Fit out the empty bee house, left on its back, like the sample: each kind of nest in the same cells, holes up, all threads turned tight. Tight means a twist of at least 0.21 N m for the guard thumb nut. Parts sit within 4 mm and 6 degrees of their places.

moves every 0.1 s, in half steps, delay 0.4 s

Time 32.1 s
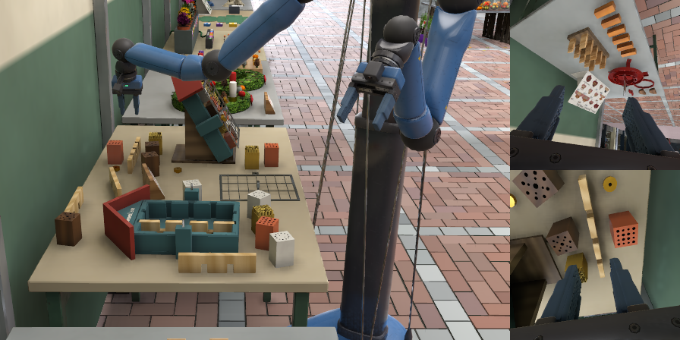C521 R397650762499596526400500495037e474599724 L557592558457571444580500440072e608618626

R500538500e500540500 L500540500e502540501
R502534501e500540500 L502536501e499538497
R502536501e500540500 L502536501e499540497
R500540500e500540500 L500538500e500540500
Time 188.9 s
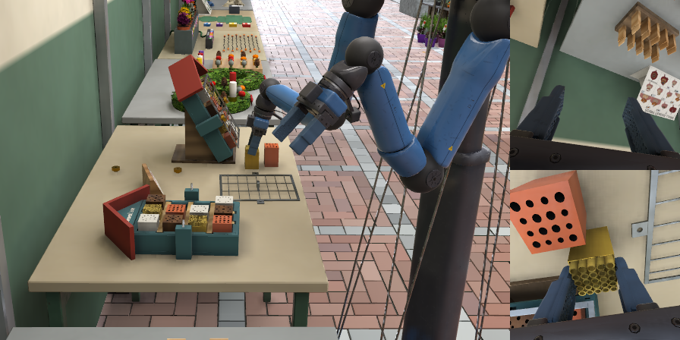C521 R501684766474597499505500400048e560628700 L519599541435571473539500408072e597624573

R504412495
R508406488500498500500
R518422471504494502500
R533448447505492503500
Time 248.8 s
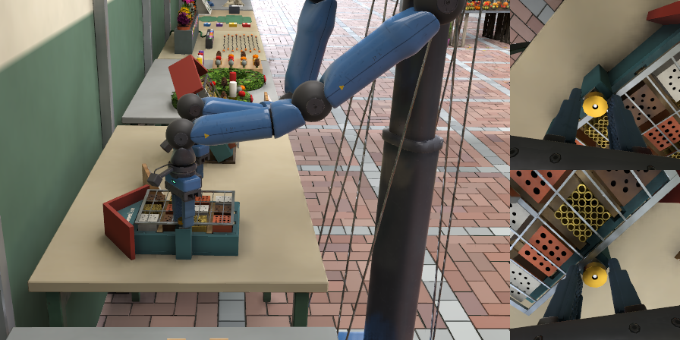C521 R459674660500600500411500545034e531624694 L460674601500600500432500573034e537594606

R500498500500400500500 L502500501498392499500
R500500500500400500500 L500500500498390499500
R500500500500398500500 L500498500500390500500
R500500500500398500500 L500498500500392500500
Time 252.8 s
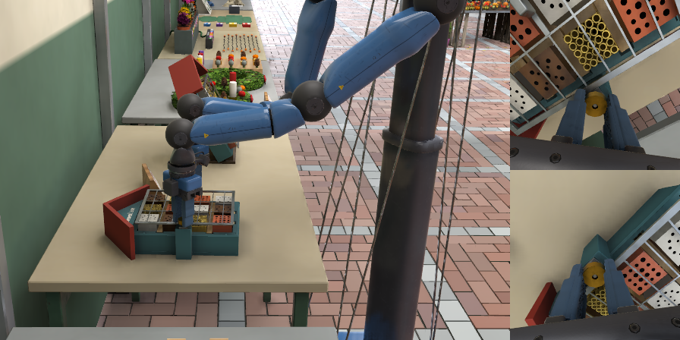C521 R459674660500600500567500426025e531624694 L460673601500600500557500418025e537594606

R502500501500602500500 L503498499500608500500
R500500500500602500500 L503498499501610498500
R500500500500600500500 L503498499500610500500
R500500500500602500500 L503498499500610500500
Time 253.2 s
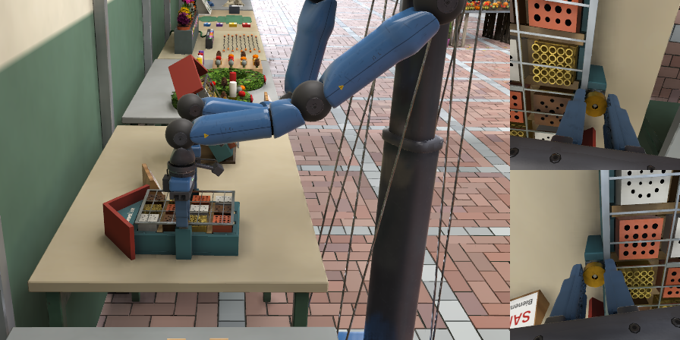C521 R459674660500600500505500400025e531624694 L460673601500600500486500401025e537594606

R500500500500602500500 L503498499501610498500
R500500500500602500500 L503498499501610498500
R500500500500602500500 L503498499500610500500
R500500500500602500500 L503498499500610500500
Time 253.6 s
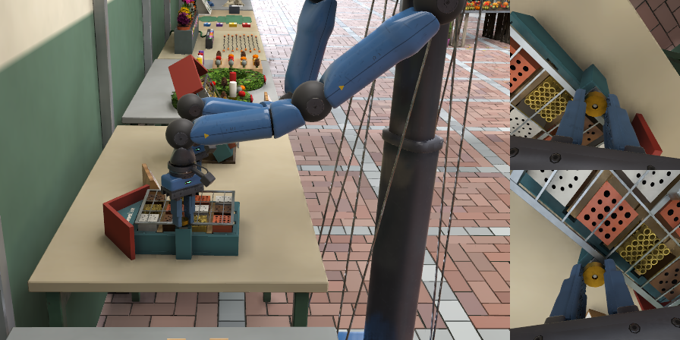C521 R459674661500600500433500426025e531624694 L460673601500600500417500444025e537594606

R500500500500602500500 L503498499501610498500
R500500500500602500500 L501498498500610500500
R500500500500594500500 L501498498500602500500
R500500500500558500500 L501498498500562500500
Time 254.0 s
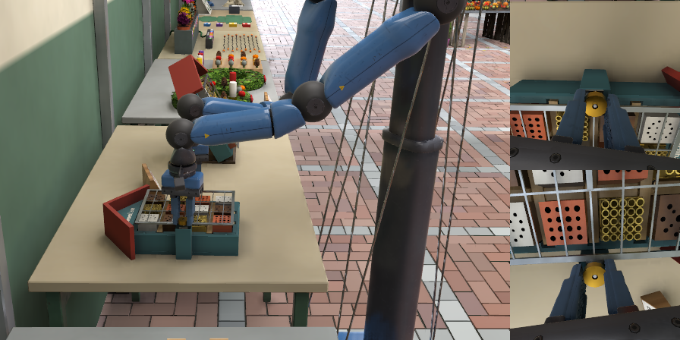C521 R459674661500600500400500505025e531624694 L460673601500600500407500536025e538595606

R500500500500520500500 L501498498500520500500
hold
hold
R500500500500500500510 L500498500500500500510
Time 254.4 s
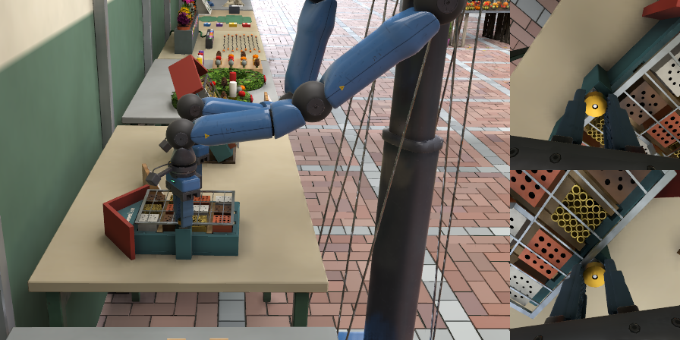C521 R459674661500600500428500569025e531624694 L460673601500600500458500591025e537594606

R500500500500500500509 L500498500500500500509
hold
hold
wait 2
R500498500500474500500 L502500501500474500500
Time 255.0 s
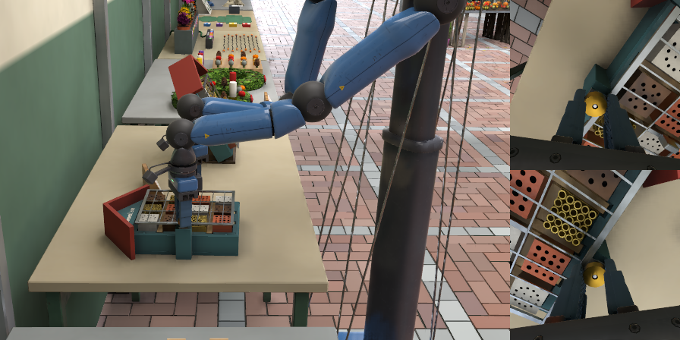C521 R459674661500600500431500572029e531624694 L460674601500600500461500592025e537594606

R500498500500430500500 L502500501500430500500
R502498501500400500500 L500500500500400500500
R503500499500392500500 L500500500500392500500
R501500498500390500500 L500498500500390500500
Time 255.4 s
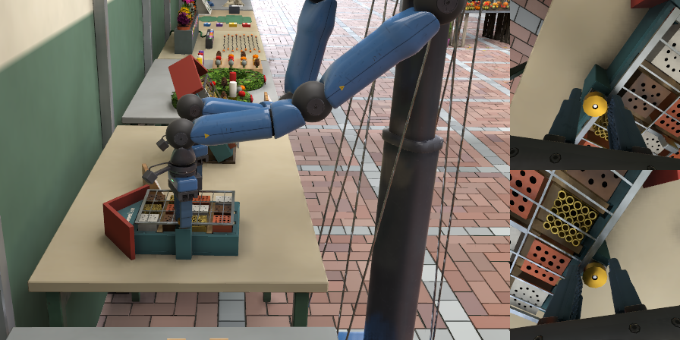C521 R459674660500600500430500572034e531624694 L460673601500600500461500592034e537594606

R500500500500390500500 L502500501501390498500
R500500500500392500500 L502500501501390498500
R500500500500390500500 L500498500498390499500
R500498500500390500500 L500498500498390499500
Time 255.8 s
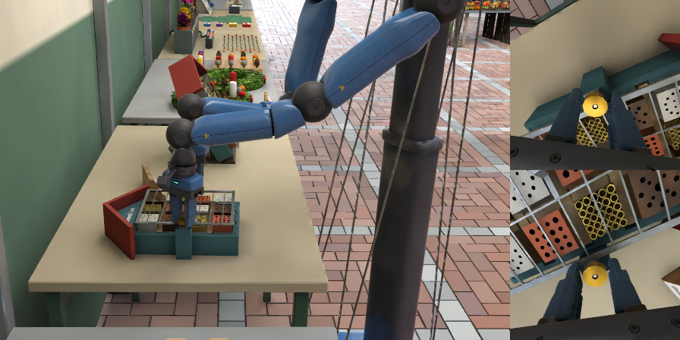C521 R460674660500600500401500513034e531624694 L460673601500600500412500548034e538594606

R502498501500390500500 L500500500500392500500
R502500501500390500500 L500500500500392500500
R500500500500390500500 L502500501500390500500
R500500500500390500500 L500498500500390500500
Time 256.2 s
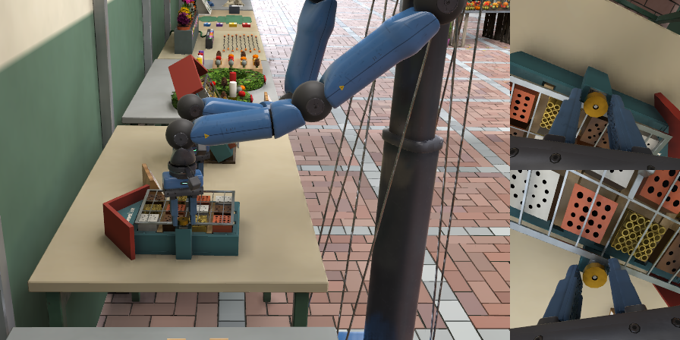C521 R459674660500600500432500427034e531624694 L460673601500600500410500456034e537594606

R500498500500392500500 L500500500500390500500
R500498500500392500500 L500500500500390500500
R500500500500390500500 L502500501500390500500
R500500500500390500500 L500498500500390500500
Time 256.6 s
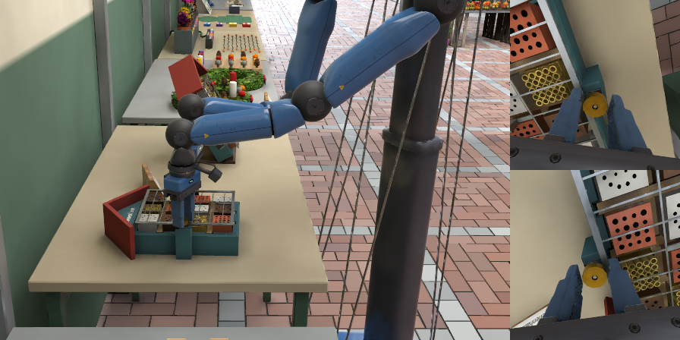C521 R460674660500600500499500400034e532624694 L460673601500600500463500407034e537594606

R500498500502390501500 L500498500498390499500
R502498501502390501500 L500498500500390500500
R502500501500390500500 L500500500500392500500
R500500500500390500500 L503500499500390500500
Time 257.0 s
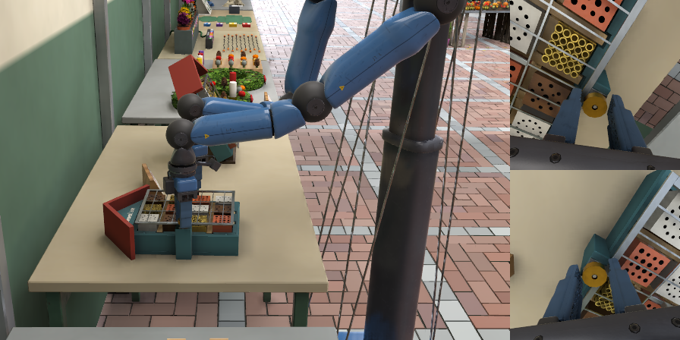C521 R459674660500600500574500433034e531624694 L460673601500600500545500411034e538594606

R500500500500390500500 L500498500500390500500
R500500500500392500500 L500500500500390500500
R500500500500392500500 L500500500500390500500
R500498500500390500500 L502500501500392500500
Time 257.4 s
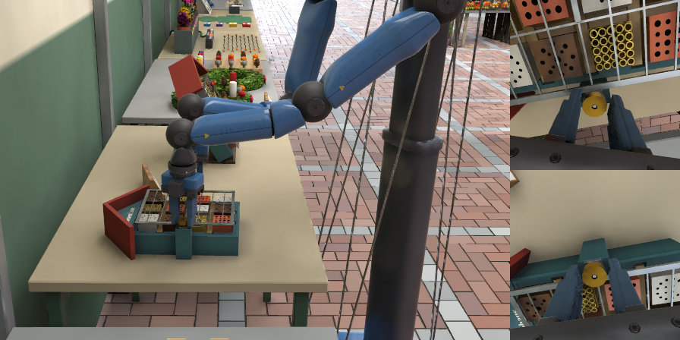C521 R460674660500600500599500511034e531624694 L460673601500600500597500474034e537594606

R500498500500390500500 L500500500500392500500
R500500500500416500466 L500500500500416500466
R502500501500460500500 L500498500500460500500
hold
